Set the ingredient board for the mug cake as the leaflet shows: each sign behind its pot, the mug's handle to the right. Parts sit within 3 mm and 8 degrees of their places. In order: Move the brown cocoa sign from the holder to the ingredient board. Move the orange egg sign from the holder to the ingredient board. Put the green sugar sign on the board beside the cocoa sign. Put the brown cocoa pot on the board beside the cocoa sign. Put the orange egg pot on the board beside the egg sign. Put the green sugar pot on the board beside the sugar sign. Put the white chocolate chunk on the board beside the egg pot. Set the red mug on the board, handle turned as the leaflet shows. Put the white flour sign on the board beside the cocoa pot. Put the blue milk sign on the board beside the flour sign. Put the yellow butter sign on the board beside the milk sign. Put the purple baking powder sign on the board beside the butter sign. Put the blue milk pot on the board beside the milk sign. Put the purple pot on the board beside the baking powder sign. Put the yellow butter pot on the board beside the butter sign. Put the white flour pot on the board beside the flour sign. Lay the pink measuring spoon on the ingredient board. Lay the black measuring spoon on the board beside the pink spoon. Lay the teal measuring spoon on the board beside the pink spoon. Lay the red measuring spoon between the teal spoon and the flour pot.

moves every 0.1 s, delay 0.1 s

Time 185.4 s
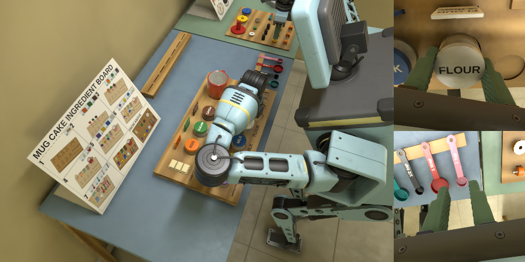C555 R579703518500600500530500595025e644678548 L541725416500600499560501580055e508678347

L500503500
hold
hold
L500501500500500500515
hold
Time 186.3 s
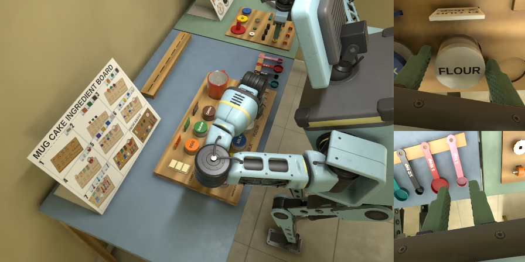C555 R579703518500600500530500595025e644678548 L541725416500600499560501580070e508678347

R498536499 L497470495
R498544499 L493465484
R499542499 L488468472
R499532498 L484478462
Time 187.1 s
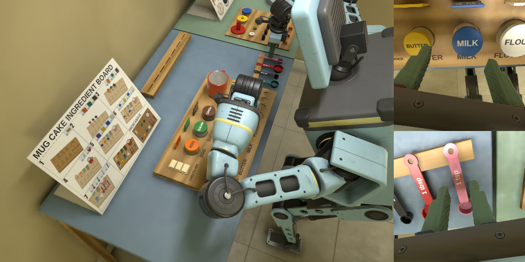C555 R579727517500600500530500595025e649683547 L531706388500600500560500580070e515671316

L480493453
L480494453
L481494455500500501500
L483494459
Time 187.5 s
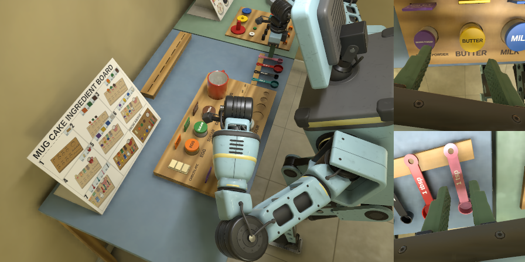C555 R579727517500600500530500595025e649683547 L524703370500600500560500580070e523673300

L485495466
L488496474499500500500
L493498484
L497499493
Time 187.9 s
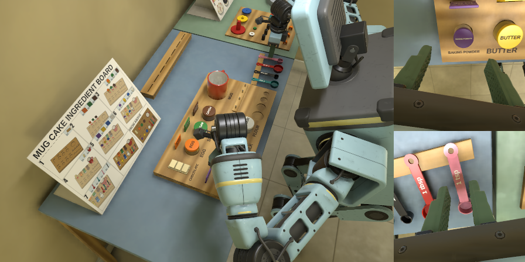C555 R579727517500600500530500595025e649683547 L518701356500600500561500580070e534675287

hold
hold
R500508500
R500516500500499499500
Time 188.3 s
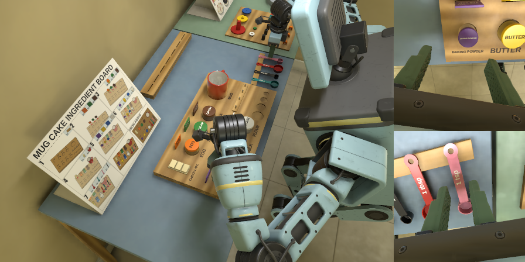C555 R579728517500600500530500595025e649683547 L518701355499600500561500580070e535675286

R501517501
R500514501
R500508500
hold
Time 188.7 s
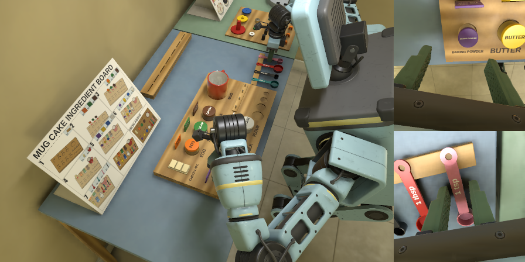C555 R579734518501600500529499596025e649684547 L518701355499600500561501580070e535675286

hold
R500500500500500500474
hold
hold
hold
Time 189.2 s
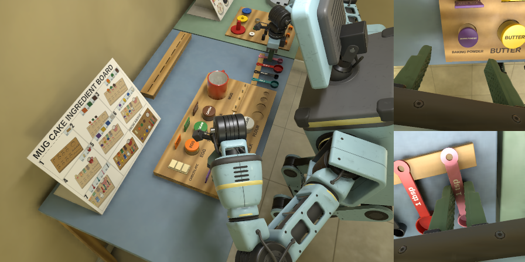C555 R579734517501600500529499596013e649684547 L518701355499600500561501580070e535675286

hold
hold
R500498499
R498489496
R495479491500501500500
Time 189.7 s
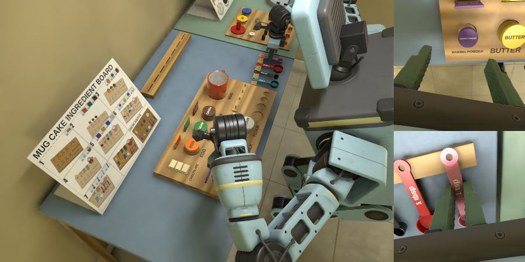C555 R579733517501600500529499596013e649684547 L518701355499600500561501580070e535675286

R490476479501502500500e476498504
R485480466500502500500e461498503
R481486459
R480492456500501500500
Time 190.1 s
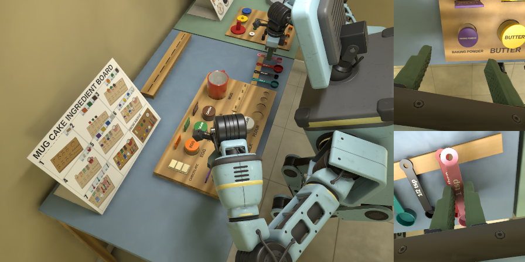C555 R574724506501600501531499595013e639684548 L518701355499600500561501580070e535675286

R479494455500502500500
R479495454
R479496454499501500500e446493486
R479496454499501500500e448487482
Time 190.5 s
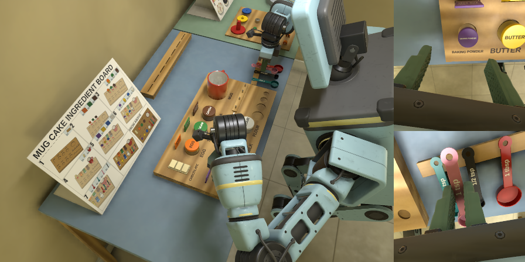C555 R565722485501600501533499594013e613686545 L518701355499600500561501580070e535675286

R480495454e450488479
R480496455499501500500e454481475
R481499459500502501500e460485475
R484503465500502501500e466494475
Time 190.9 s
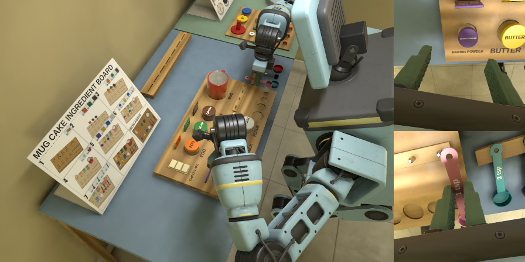C555 R556720463501600501535498593013e587677532 L518701355499600500561501580070e535675286

R489508475
R493510486499501500500
R497508495
hold
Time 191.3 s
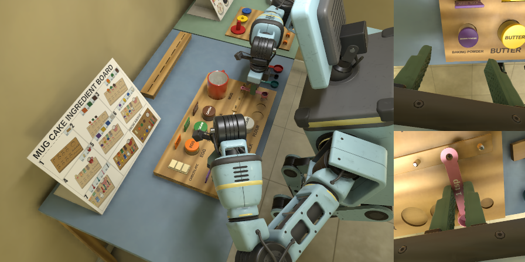C555 R552723456501600501537499593013e580679526 L518701355499600500561501580070e535675286

R500500500
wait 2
R501501500
R501503499
R500505500
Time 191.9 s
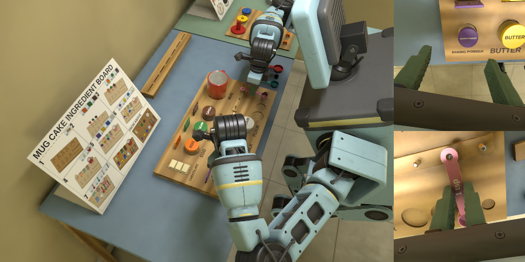C555 R553724456501600501537499593013e580679526 L518701355499600500561501580070e535675286

R500506500
R500506500
R500506500
R500506500
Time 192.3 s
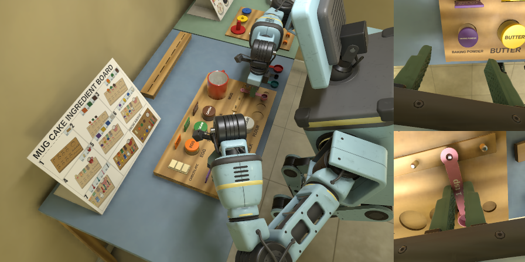C555 R553726455501600501537499593013e580681526 L518701355499600500561501580070e535675286

R500506500
R500506500
R500504500
hold
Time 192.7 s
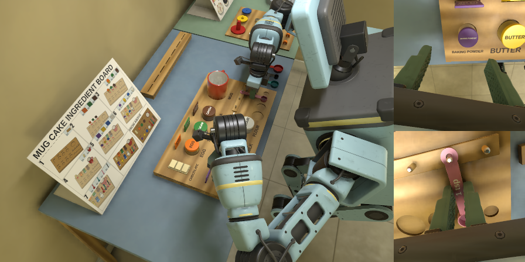C555 R553728455501600501537499593013e580682526 L518701355499600500561501580070e535675286

hold
R500500500
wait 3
R500500500500500500513
hold
hold
